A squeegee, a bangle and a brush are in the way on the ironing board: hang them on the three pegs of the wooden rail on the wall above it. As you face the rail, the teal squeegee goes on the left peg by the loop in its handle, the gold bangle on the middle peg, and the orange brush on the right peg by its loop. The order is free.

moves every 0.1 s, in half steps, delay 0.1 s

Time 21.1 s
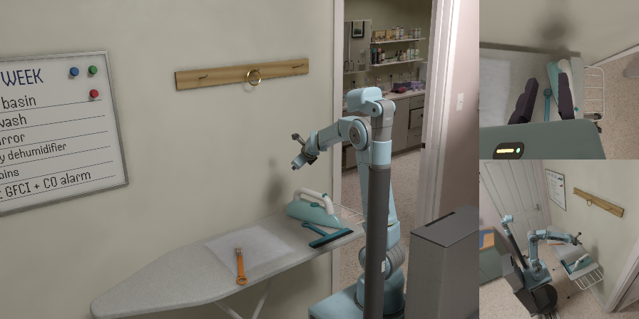C517 R559636645471571564571471564032e595574539

R525592478467516497500
R524594474466516495500
R524594472466516495500
R523596467469516496500
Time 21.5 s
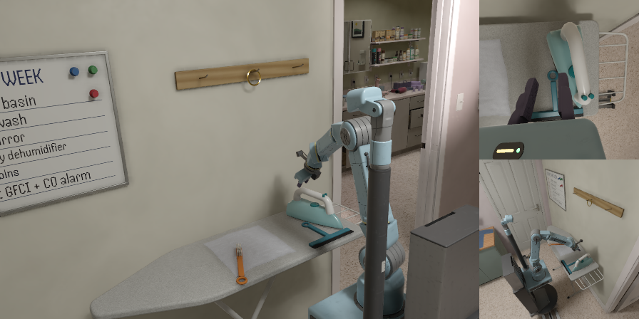C517 R564656640481586547578484560032e589576546

R524600465471514497500
R523600463478510498500
R522600464486508499500
R518588470493504499500
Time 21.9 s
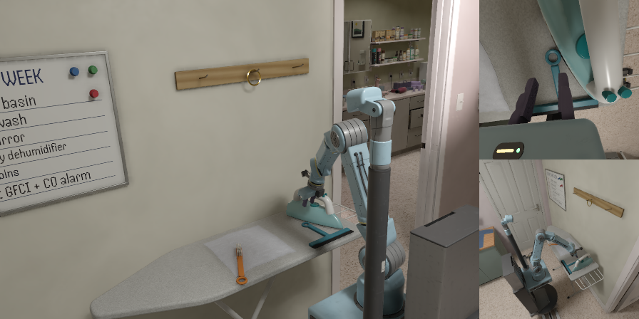C517 R569678632486594532584494555032e584580555

R515570476
R511546483498500501500
R505518493
R502504499
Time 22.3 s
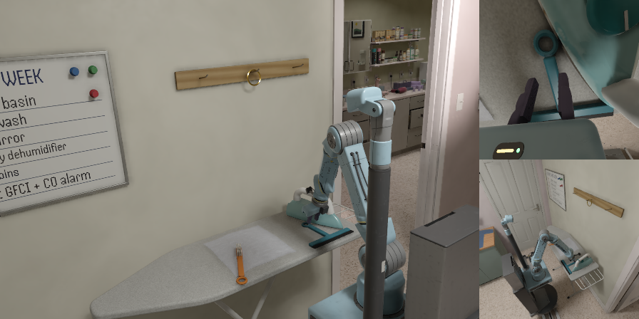C517 R572692627486594530584495554032e585582560

hold
hold
R497516499499502498500
R496532497499504498500
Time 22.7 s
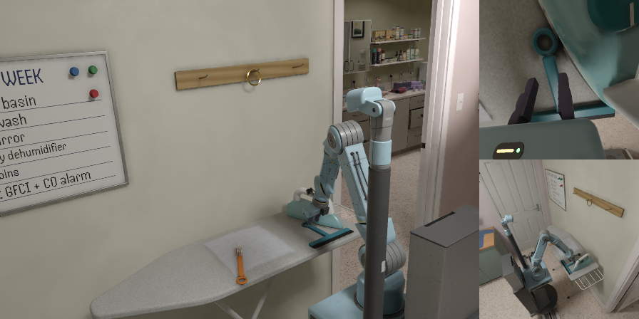C517 R572692627486594530584495554032e585582561

R497538499
R501532497500502500497
R499522498
R495512498
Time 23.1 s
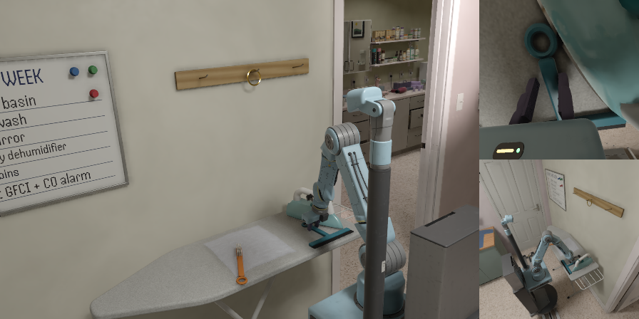C517 R572700627488595530585495552029e584585567

R497506499
hold
hold
R499504498500500500471
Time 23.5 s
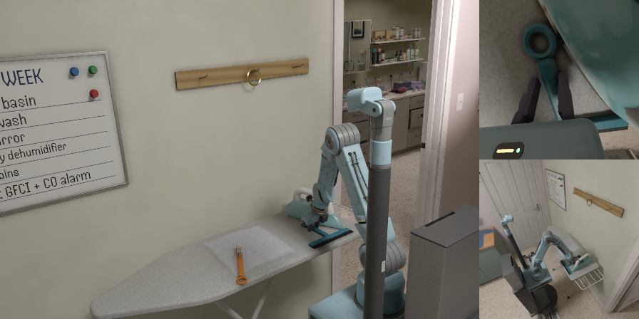C517 R571700627488595530585495552029e584585567

hold
R500504500
hold
hold
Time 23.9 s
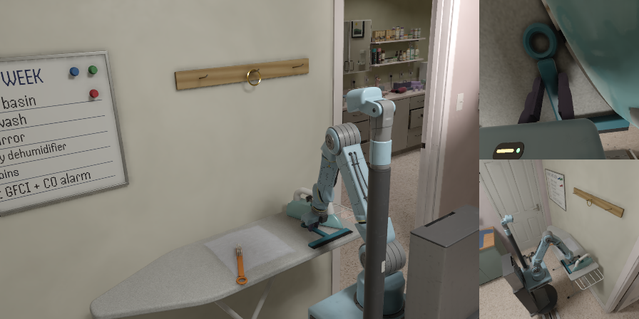C517 R571700627487595529585496552022e584585567

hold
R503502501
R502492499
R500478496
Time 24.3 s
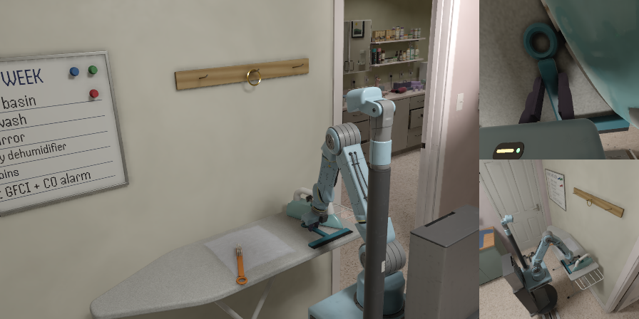C517 R571700627487595529585496552021e584585567

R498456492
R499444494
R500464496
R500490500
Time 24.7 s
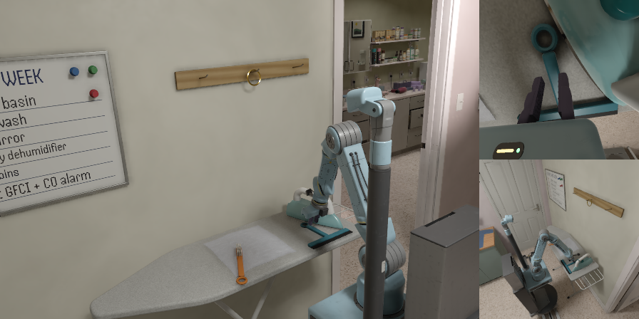C517 R571691625487595530585495552022e583581559

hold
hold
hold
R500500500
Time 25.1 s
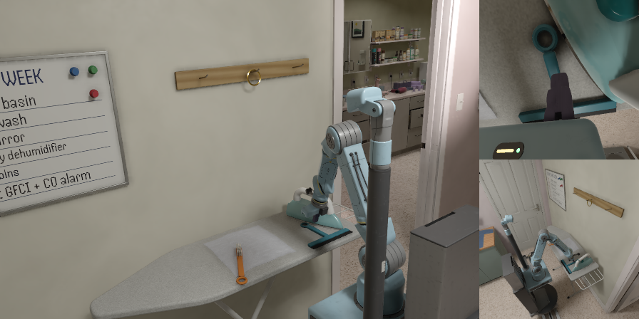C517 R571691625487595529585495552000e583581558

R500500500500500500533
R500506500499500503500
R502510499497500504500
R502512499497500504500
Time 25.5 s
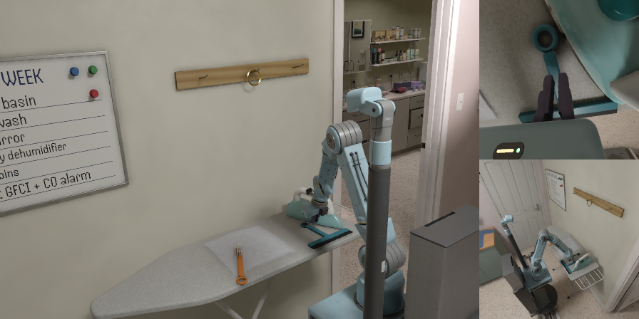C517 R571692625486595529585496552014e583581558

R500510500497500504500
R502510499497500504500
R502512499
R500512500499500503500
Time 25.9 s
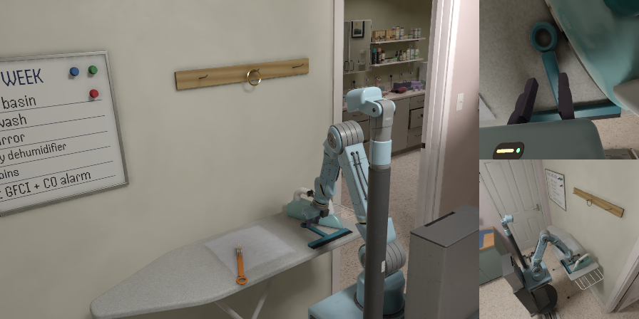C517 R571694625484595527585499552033e585582562

R500512500
R500512500
R499512498
R500512500
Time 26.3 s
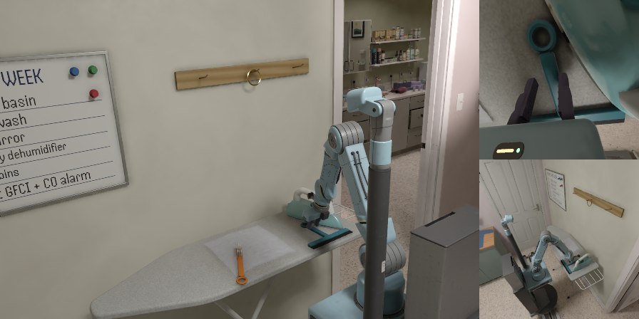C517 R571696625483595527585500552033e586583564

R500510500
R500510500
R502512499
R499512498
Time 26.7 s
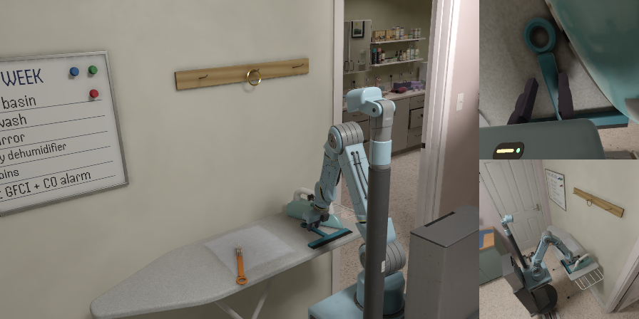C517 R571699625483595527585500552033e586584566

R500512500
R500510500
R500510500
R500500500
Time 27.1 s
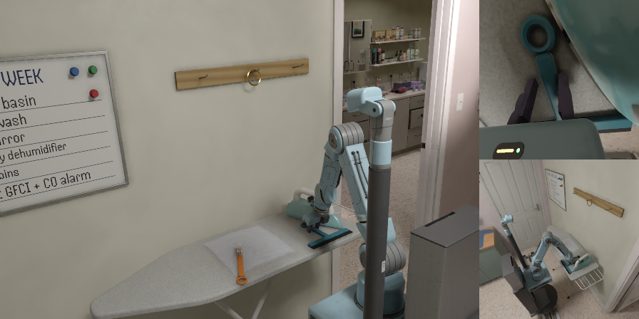C517 R571701625483595527585500552033e587584568

hold
hold
hold
hold
hold
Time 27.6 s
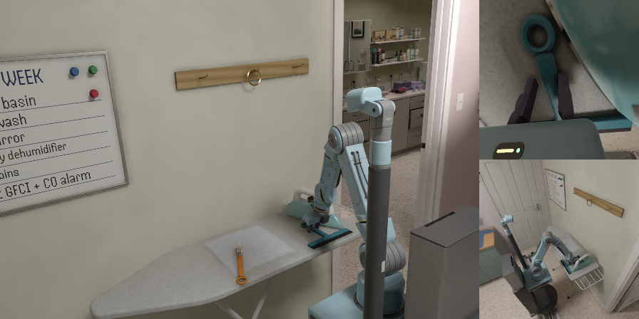C517 R571700625483595527585500552033e587584568

R497500499500500500496
R497498499500500500467
R497498499
hold
hold
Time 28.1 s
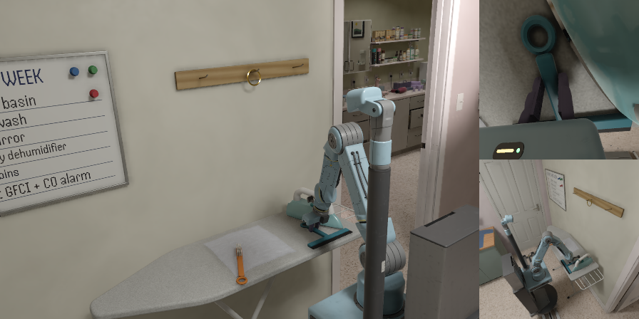C517 R571700625483595527585500552022e586584567

hold
hold
hold
R499490498
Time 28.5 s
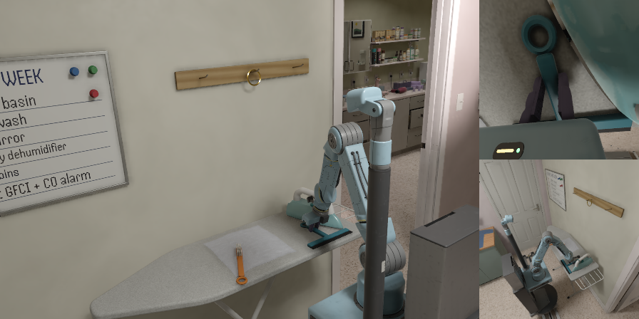C517 R571700625483595527585500552021e586584567

R499474494
R498456492
R499448494
R500464496
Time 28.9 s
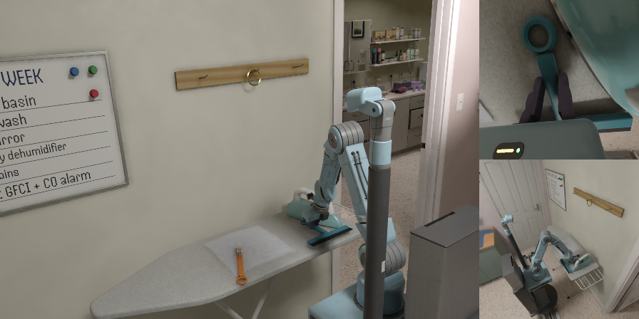C517 R571695624483595527585500552021e585582562

hold
hold
hold
R480470497502498499500
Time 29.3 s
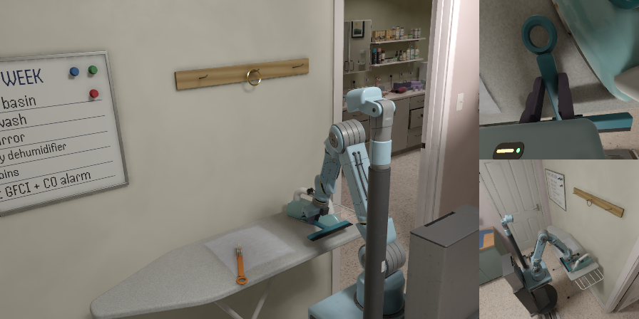C517 R571690623483595527585500552021e585580557

R461440494503496501500
R447418489507494505500
R442410492513492507500
R437406492517488511500
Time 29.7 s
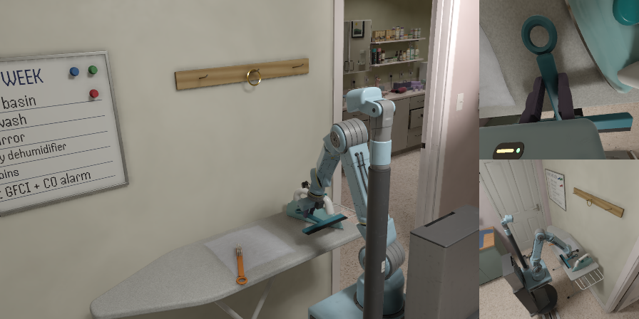C517 R563679622481594529584500555021e585577548

R435406492522484516500
R437404492525484521500
R436404491526484523500
R435404492526484524500
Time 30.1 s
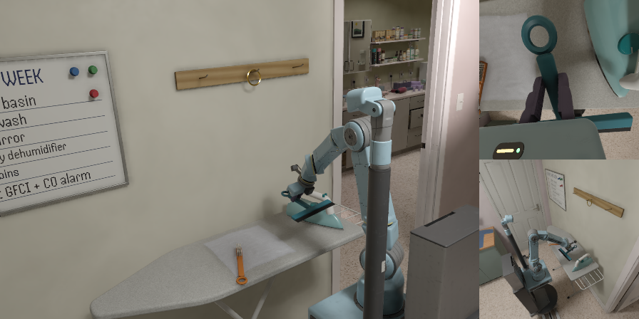C517 R550659620467585541578500563021e594573536

R435404492526486524500
R436404491526488524500
R435400492526490527500
R436402491526494527500
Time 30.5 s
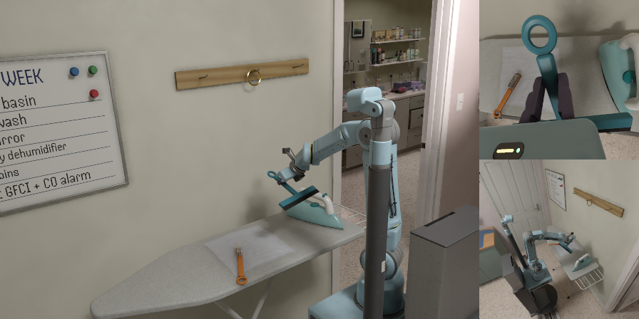C517 R534635618446565553570500571021e603572528

R436402491525496525500
R440408489524498524500
R445414490521500523500
R459430490516500518500
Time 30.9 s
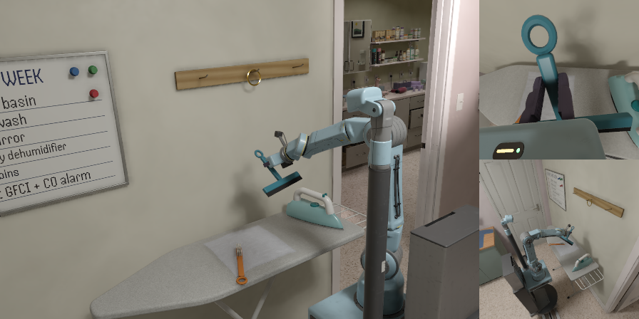C517 R522617617435546561568500573021e605572526

R474454493511500512500
R482470496509500509500
R484472495508500507500e510500511
R485474497508500507500e511500512
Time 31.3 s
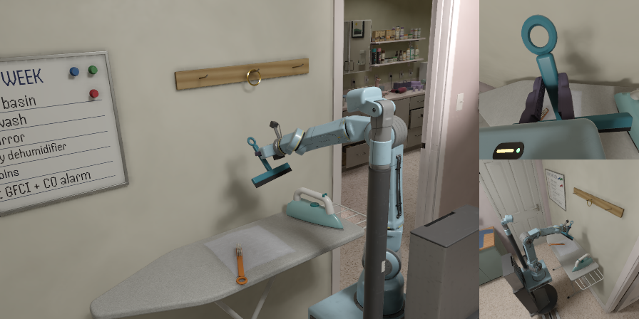C517 R515606616432533565569500573021e606572526

R485474497506502508500e506502511
R482474496506502508500
R484474495508500507500
R475456495512502510500
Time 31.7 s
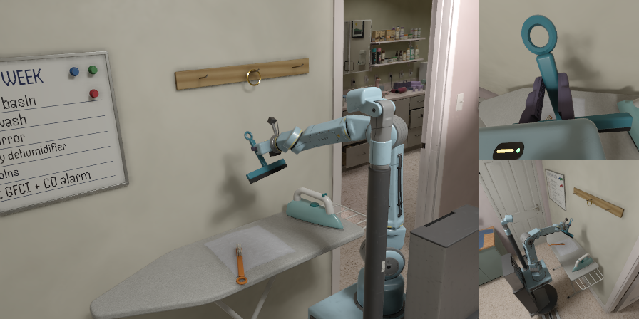C517 R511600615431525567570500572021e607572529

R455426492518506518500
R443408490524510524500
R442404488527512526500
R443402490526514524500
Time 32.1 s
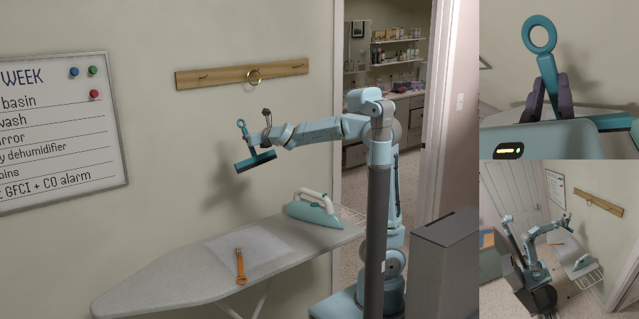C517 R503586614432509572573500569021e602572528

R441402491527514522500
R441404495526514520500
R444406500523514517500
R441408508518514513500
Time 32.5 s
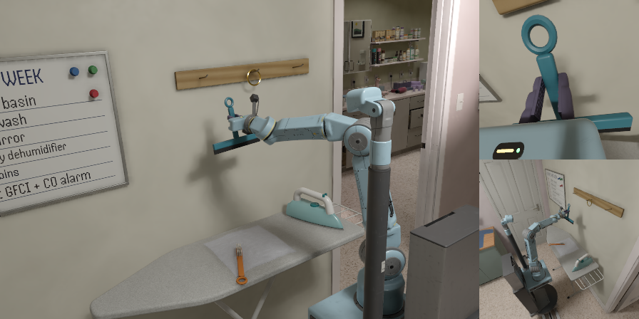C517 R491565613440483579580499560021e587574526

R440414518511510508500
R447428528507506505500
R457444534
R472466528
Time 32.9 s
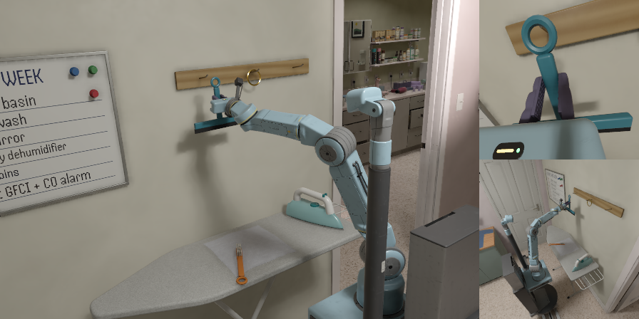C517 R478546616449471581584500554021e566580526

R487484514
hold
hold
hold
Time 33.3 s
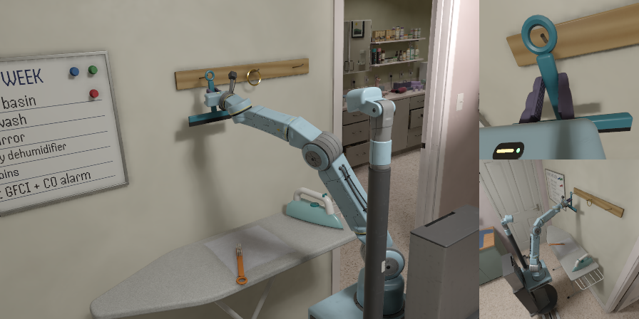C517 R474541619449470580584499554021e559583530

hold
hold
R503500501
hold
hold
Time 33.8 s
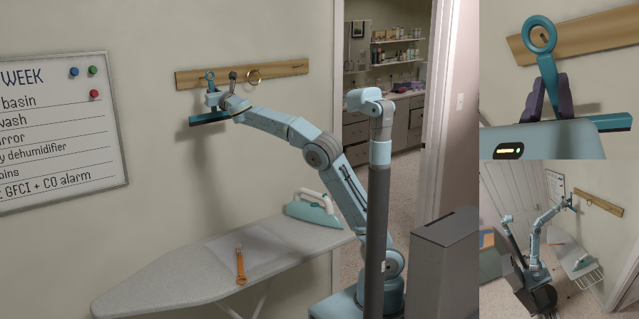C517 R475541619449470580584500554021e560583529

hold
R491494509
R484492517
R477500526
R478506527
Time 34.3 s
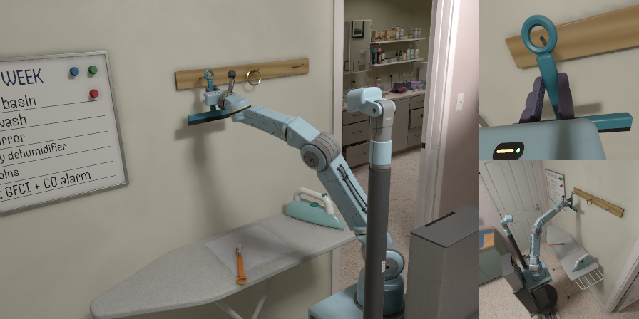C517 R473540621449470581584499554021e558585532

R480510531
R480514531
R483512527
R485508528
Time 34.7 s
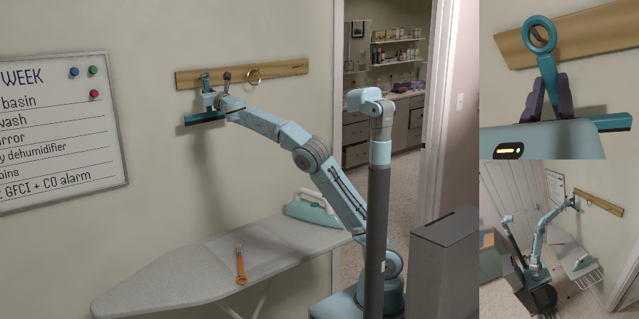C517 R468542628449470580584499554021e551590540

R488508524
R489508517
R491508509
R497508506
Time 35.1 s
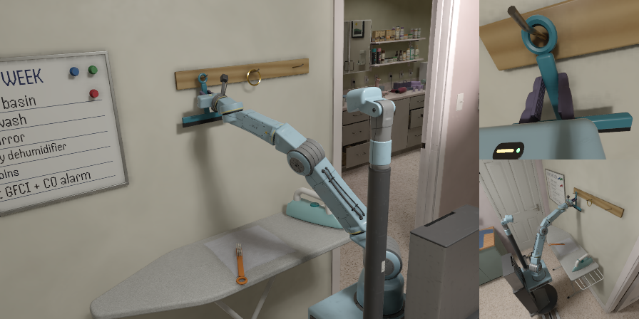C517 R465544632448470580584499554021e549592544

R499504503
hold
hold
hold
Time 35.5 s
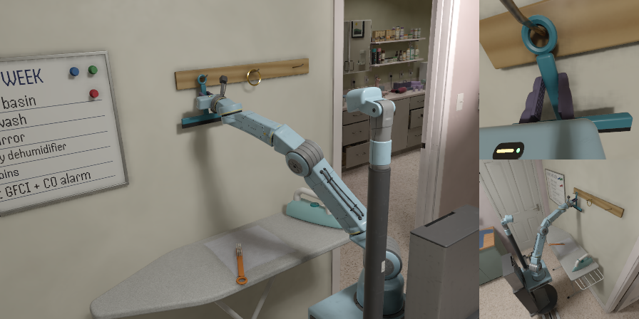C517 R465545633448470580584499554021e548593544

R500500500498500501512
hold
R500500500500500500500
hold
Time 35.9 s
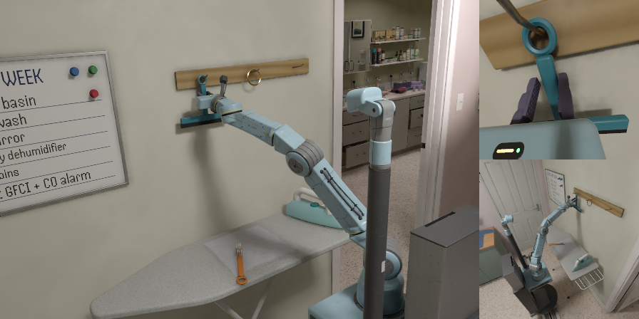C517 R465545633449470580584500554033e548593545

R500502500
R504500503
R506500503
R506500503
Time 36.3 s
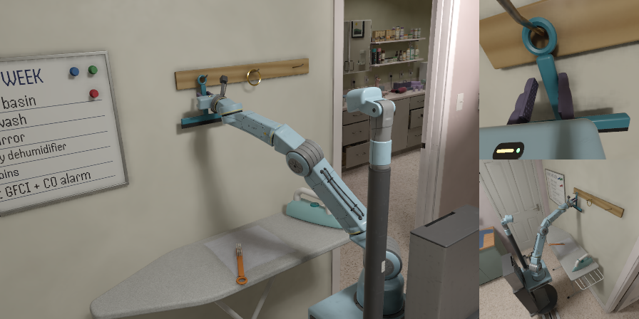C517 R465545633448470580584500554033e548593544

hold
hold
hold
hold
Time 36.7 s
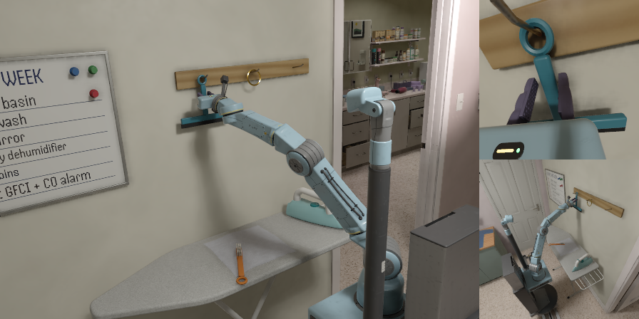C517 R466545634448470580584500554033e549592544

hold
R507502487
R514504475502500499500
R522508459e507482431
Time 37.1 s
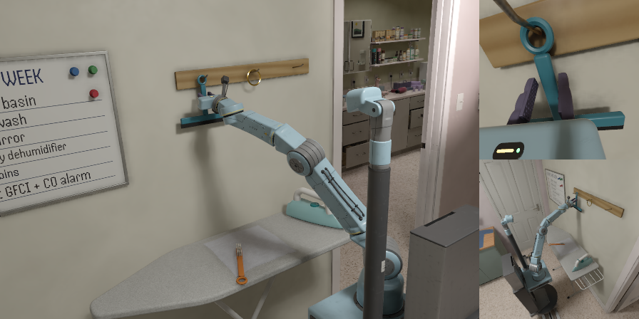C517 R467545632448470580584499554033e549592542

R526514455
R529518448501500497500
R536532440503500492500e574454452
R534550428503500485500e595450461
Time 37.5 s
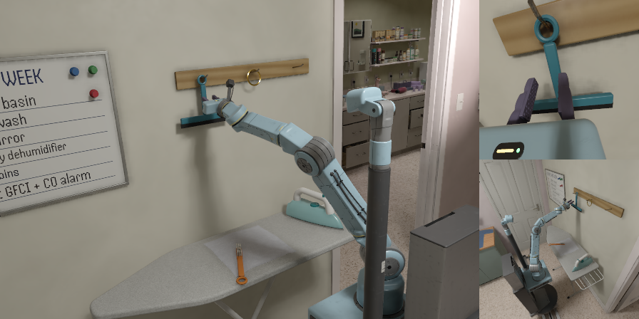C517 R473549622448471580584497554033e553587528

R528564424506498477500e590458469
R519576433507498469500
R513580443505494463500
R509574452503492462500
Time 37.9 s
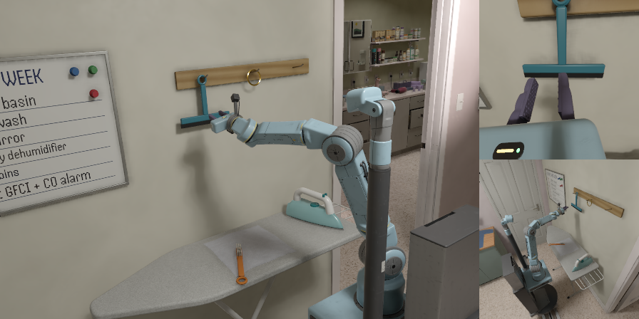C517 R478564607441478578581479555033e573577521

R505572459501490463500
R503574462499488464500
R502572465498484467500
R500572466497482468500
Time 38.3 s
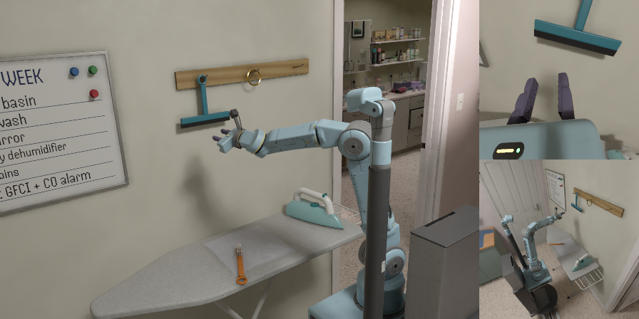C517 R479581598431495572567458561033e584574521

R501570468496482466500
R501568468494480467500
R501568468495478469500
R501564468494476471500
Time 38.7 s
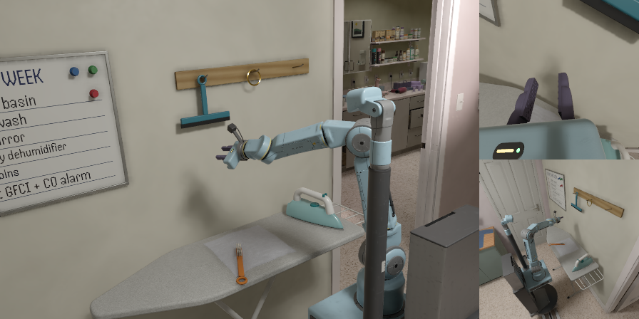C517 R479596590422516561545447571033e589573523

R499564469494476471500
R500562470494476471500
R500562470494474471500
R503560471494472471500
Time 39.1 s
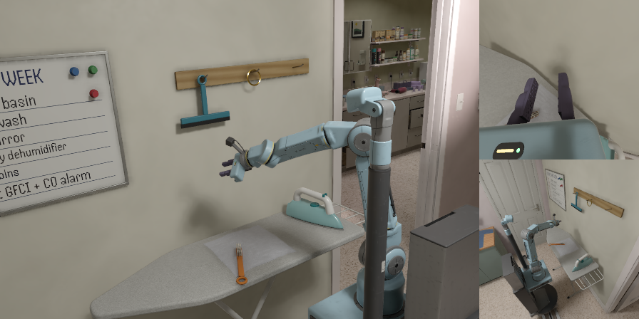C517 R479610583418535545519443580033e591573523

R504558473493472474500
R504556473494472476500
R502556474494472476500
R501554472496470475500
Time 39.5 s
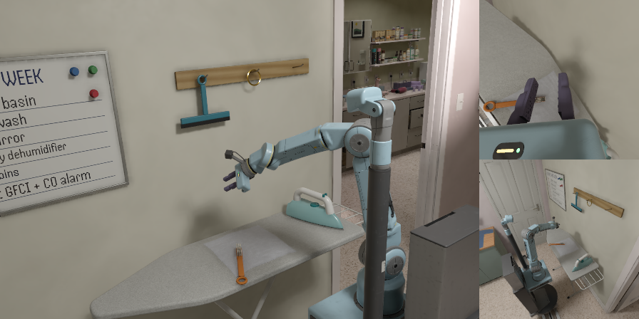C517 R480622577418552525491445583033e589573523

R504552473496470475500
R504550473495470478500
R504550473495470478500
R505548475497468477500
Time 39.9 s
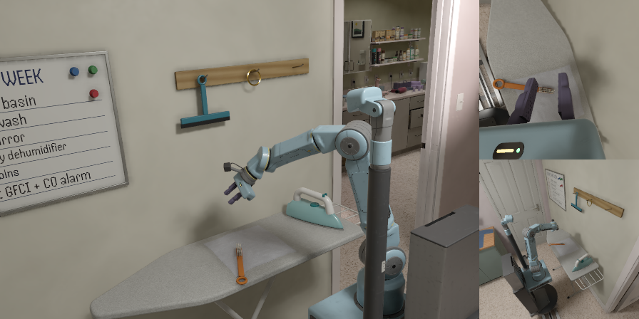C517 R481633571425566506463451579033e582574523

R506546477498468479500
R506546477498468479500
R506544477498468479500
R507544478499468480500
